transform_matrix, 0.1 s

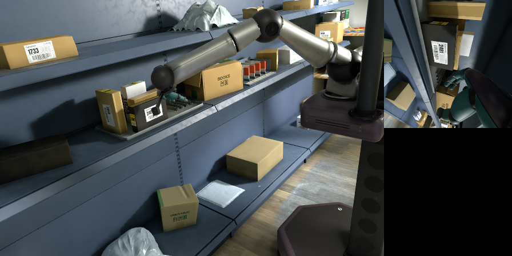R 533 372 921, 3 -82 -57, 100 3 0, 51, tips 15 13 125, 24 79 126, 7 80 126, -10 40 66, -21 39 59. Base. Camera -293 1108 1258, 67 -64 -39, -72 -69 -10
matrix: -0.015 1.000 0.025 0.533 0.573 0.029 -0.819 0.372 -0.819 0.002 -0.574 0.921; gripper: 0.051; thumb: 0.015 0.013 0.125; index: 0.024 0.079 0.126; middle: 0.007 0.080 0.126; ring: -0.010 0.040 0.066; little: -0.021 0.039 0.059
base: 0.000 0.000 0.000

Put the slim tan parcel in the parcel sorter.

matrix: -0.015 1.000 0.025 0.532 0.573 0.029 -0.819 0.371 -0.819 0.002 -0.574 0.922
base: 0.001 0.003 0.000
